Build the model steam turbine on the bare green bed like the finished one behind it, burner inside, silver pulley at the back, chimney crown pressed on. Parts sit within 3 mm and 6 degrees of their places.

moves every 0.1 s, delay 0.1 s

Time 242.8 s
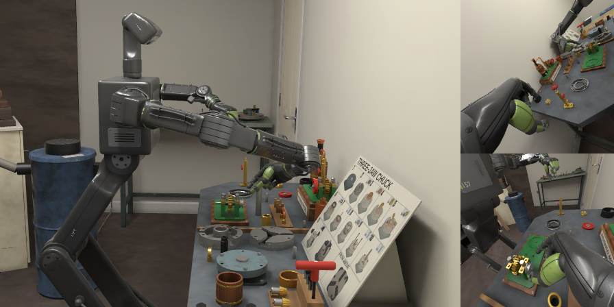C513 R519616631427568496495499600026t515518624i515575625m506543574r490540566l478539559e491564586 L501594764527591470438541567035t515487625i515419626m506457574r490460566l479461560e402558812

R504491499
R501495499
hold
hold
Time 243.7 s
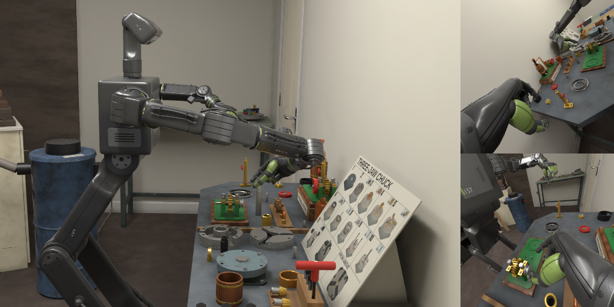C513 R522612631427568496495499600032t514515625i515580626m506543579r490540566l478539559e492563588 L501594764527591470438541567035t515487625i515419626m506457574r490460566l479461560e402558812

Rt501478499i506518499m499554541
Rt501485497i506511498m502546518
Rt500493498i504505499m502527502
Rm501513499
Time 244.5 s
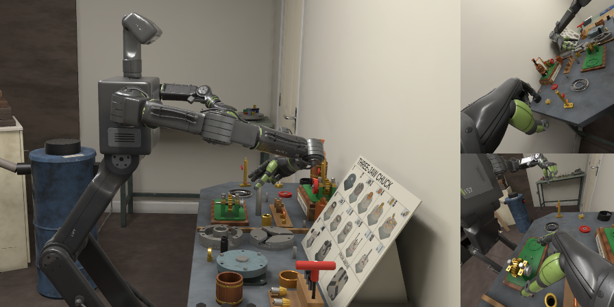C513 R522612631427568496495499600096t515488623i523605625m506606625r490540566l478539559e492563588 L501594764527591470438541567035t515487625i515419626m506457574r490460566l479461560e402558812

R508485518499504493500t500514501i500488500m500489500
R514498533497508489500t500510500i501492500m500490500
R519507542496509486500t500508500i501497500m500495500e504502508
R520511544496510485500t500503500i500496500m500495500e506504510
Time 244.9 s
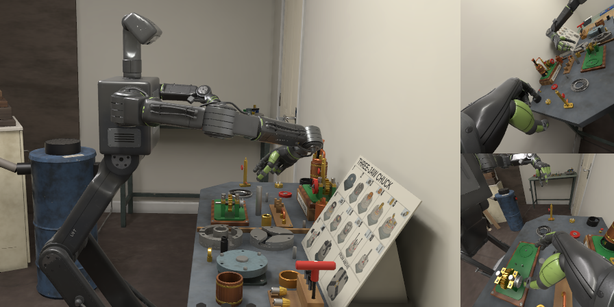C513 R527608642435576500502502600071t515504625i524589626m506590626r490540566l478539559e493558588 L501594764527591470438541567035t515487625i515419626m506457574r490460566l479461560e402558812

R520514544496510484500t500500499i500501500m500499500e506501511
R520513544497510484500t500504500i500499500m500497500r500500499l501500499e506495513
R520515544497510484500t500499500m500499500r501500500l501500500
R520514545497511484500t500505500i500496499m500496499r500500499l501500499
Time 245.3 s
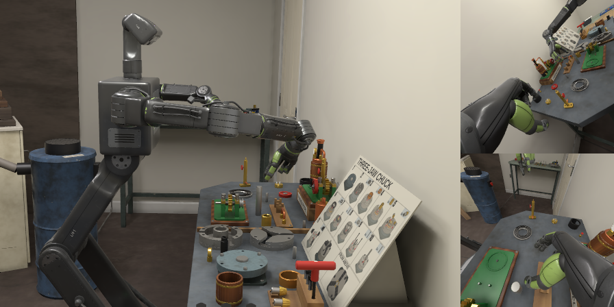C513 R536614661454589503517505598066t515507625i524588626m506587626r490540566l479539559e495559593 L501594764527591470438541567035t515487625i515419626m506457574r490460566l479461560e402558812

R519516545496511484500t500501500i500501500m500499500r500500501l500500501
R520515544496510484500t500506500i499500500m500497500r500500499l500500499e508495524
R520514544496510484500t500498500i500501500m500501500r500500501l500500501e510492530
R520515544496510484500
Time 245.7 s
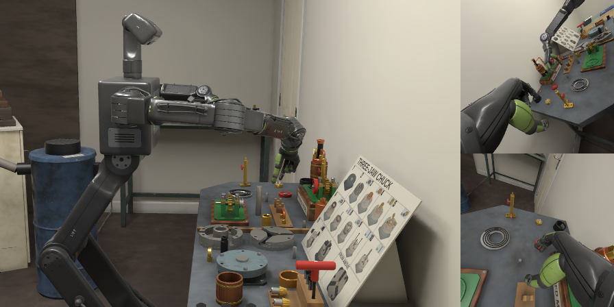C513 R545621681475597504533505594061t515510625i523587626m506585625r490540566l479539559e499557602 L501594764527591470438541567035t515487625i515419626m506457574r490460566l479461560e402558812

R519513542497510485500
R517514537497509486500
R513514528498507489500
R509515519498504492500
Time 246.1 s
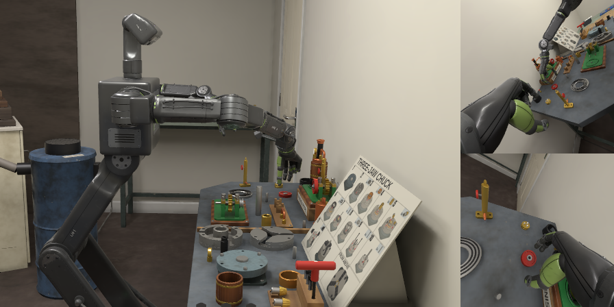C513 R553628699495600501546501589064t515507625i524587625m506586625r490540567l479539560e501555617 L501594764527591470438541567035t515487625i515419626m506457574r490460566l479461560e402558812

R504514508499502495500
R501510502500501498500e500504508
R500505498e500500505
Re500500503
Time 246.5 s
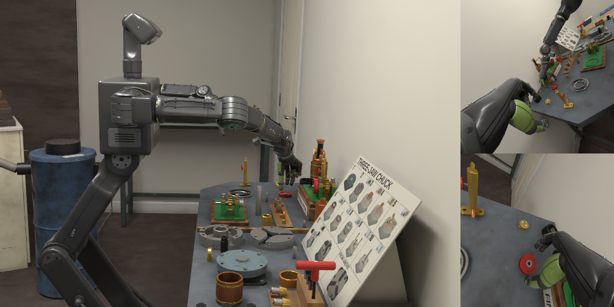C513 R555633703500600501548499588064t515507625i524587625m506586625r490540567l479539560e502557624 L501594764527591470438541567035t515487625i515419626m506457574r490460566l479461560e402558812

R499500499
hold
hold
hold
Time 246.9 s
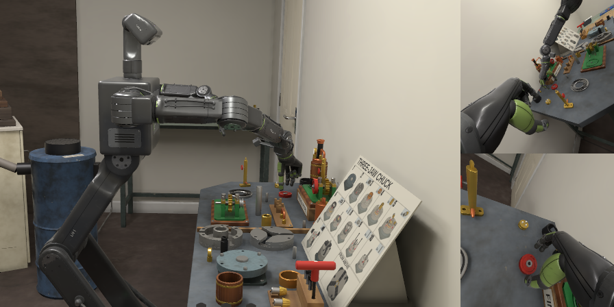C513 R555633703501600501548499588064t515507625i524587625m506586625r490540567l479539560e502557625 L501594764527591470438541567035t515487625i515419626m506457574r490460566l479461560e402558812

R499505498
R499512498
R498514499
R498512499
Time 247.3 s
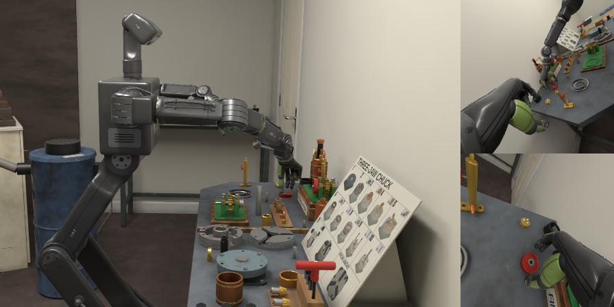C513 R555637702500600500548499587064t515507625i524587625m506586625r490540567l479539560e502559625 L501594764527591470438541567035t515487625i515419626m506457574r490460566l479461560e402558812

R499509499
R499506499
hold
hold
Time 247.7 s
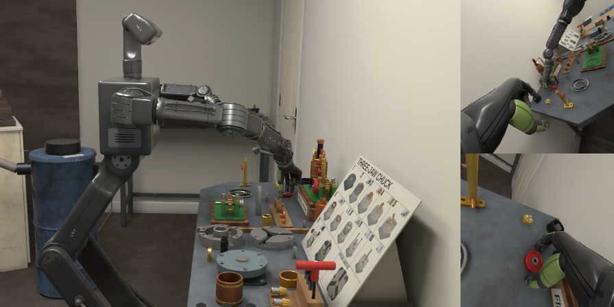C513 R555641703501600501548499588064t515507625i524587625m506586625r490540567l479539560e501562626 L501594764527591470438541567035t515487625i515419626m506457574r490460566l479461560e402558812

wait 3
Rt500504500i500495500m500495500
hold
Rt500504500i500495500m500495500
Rt500504500i500495500m500495500
Rt500504500i500495500m500495500
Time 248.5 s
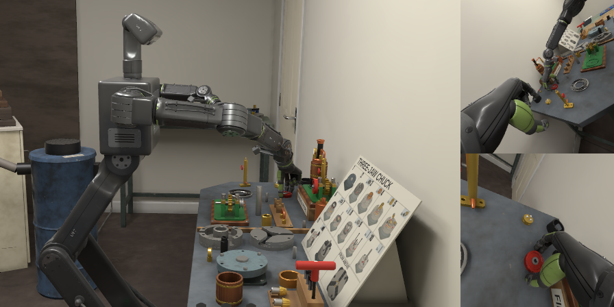C513 R555641703501600501548499588056t515511625i524582625m506582625r490540567l479539560e501562626 L501594764527591470438541567035t515487625i515419626m506457574r490460566l479461560e402558812

Rt500504500i500495500m500495500
Rt500504500i500495500m500495500
Rt500504500i500495500m501500500
Rt500504500i500495500
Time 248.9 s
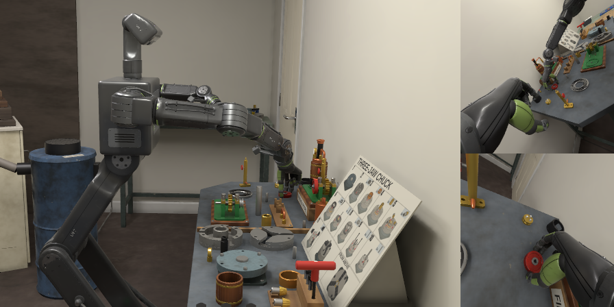C513 R555641703501600501548499588046t515515625i524576625m506576625r490540567l479539560e501562626 L501594764527591470438541567035t515487625i515419626m506457574r490460566l479461560e402558812

Rt500502500i500499500m500499500r500500499
Rt500507499i499497499m500495499r500500498l500500498
Rt501512498i499495499m499493499r500500497l501500497
Rt501513498i499494499r500500497
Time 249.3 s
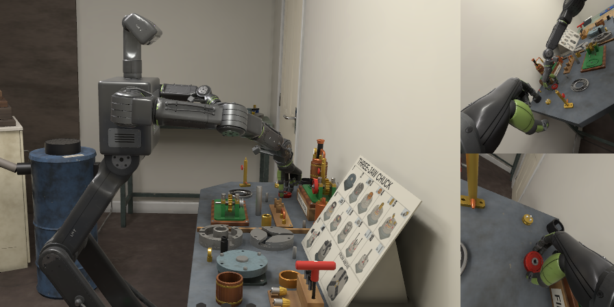C513 R555641703501600501548499588044t515516625i524575625m506575625r490540565l479539559e501562626 L501594764527591470438541567035t515487625i515419626m506457574r490460566l479461560e402558812

Rt501514498i499492499m500493499r500500497l501501497
Rr500500497
Rt500513498r500500497l500500498
Rr500500497l500500498
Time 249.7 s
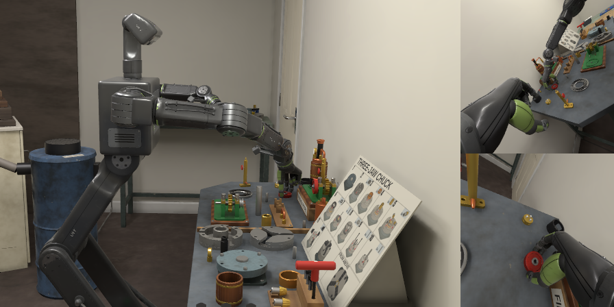C513 R555641703501600501548499588043t516517624i523574625m506575625r490540562l479540555e501562626 L501594764527591470438541567035t515487625i515419626m506457574r490460566l479461560e402558812

R499492499
R499481499r500501497l500501498
R499466499
R499453499e500469495
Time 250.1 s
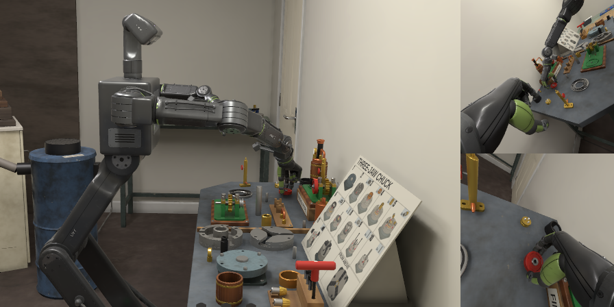C513 R555636702501600500548499588043t515517624i523574625m506575626r490540558l479540553e502560625 L501594764527591470438541567035t515487625i515419626m506457574r490460566l479461560e402558812

R499445499m500493498r499501498l500501498e499464496
R498442499
R498442499
R499444499t501514498r500502499l500501500
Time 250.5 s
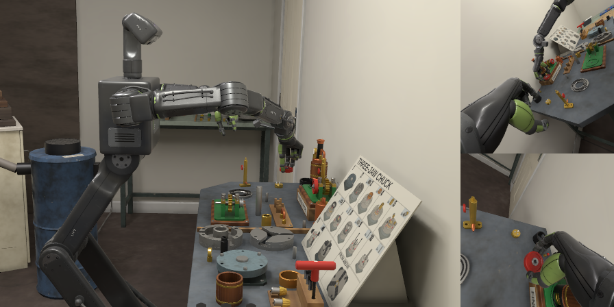C513 R555613702501600500548499588043t515517624i523574625m506575625r490541556l478541551e501546622 L501594764527591470438541567035t515487625i515419626m506457574r490460566l479461560e402558812

R499443499e494473499
R499443498e493472501
R501444494501501499500e493476498
R505447487502501498500e493481493
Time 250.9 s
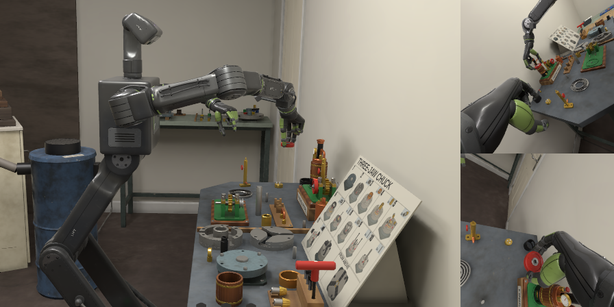C513 R555590702501600500548499587043t515517625i523574625m506575625r490543556l478542551e499534620 L501594764527591470438541567035t515487625i515419626m506457574r490460566l479461560e402558812

R511461475503501495500e494488483
R518484462505502492500e495500469
R521504453505502490500e495510461
R521513450505503489500e493514459
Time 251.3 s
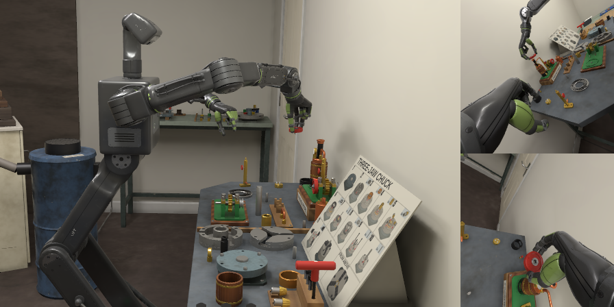C513 R562577690510599506550490586043t515516625i523574625m506575625r490543556l478542551e496529611 L501594764527591470438541567035t515487625i515419626m506457574r490460566l479461560e402558812

R517515450505503488500e491515459
R513516449504503488500e488515459
R509514448503503487500e484515459
R506514446502503486500e482516460
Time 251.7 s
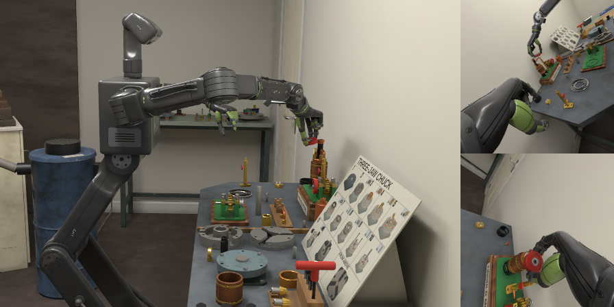C513 R571584669528595512551475582043t515516625i523574625m506574625r490543556l478542551e492535593 L501594764527591470438541567035t515487625i515419626m506457574r490460566l479461560e402558812

R503512445501503486500e478514461
R500510445501503486500e475511463
R495510446500503485500e473511465
R491507446498504484500
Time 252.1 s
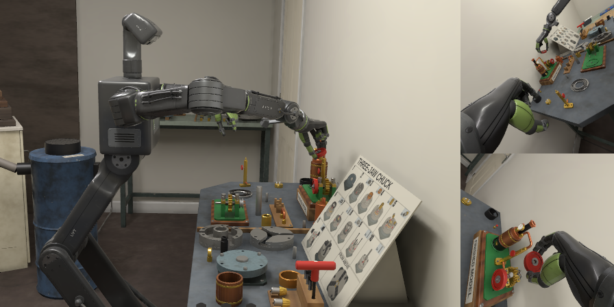C513 R574589646548587512548463580043t515516625i523574625m506574625r490543556l478542551e483541576 L501594764527591470438541567035t515487625i515419626m506457574r490460566l479461560e402558812

R486505447497503485500e466512467
R482503448497503484500e461526465
R478502450496503484500e456535466
R473497451493502483500e451534469
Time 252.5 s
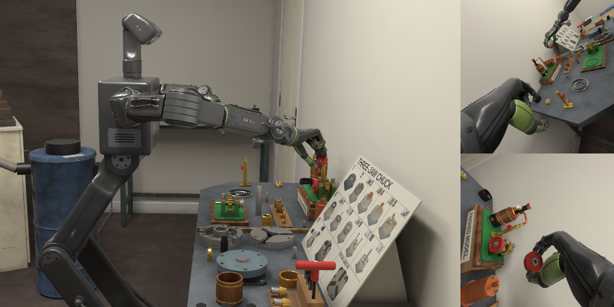C513 R569591624567574507542455579043t515516625i523574625m506574625r490543556l478542551e469547561 L501594764527591470438541567035t515487625i515419626m506457574r490460566l479461560e402558812

R471495454492502484500
R472494464493501486500
R475493471493500487500
R479494478493500490500
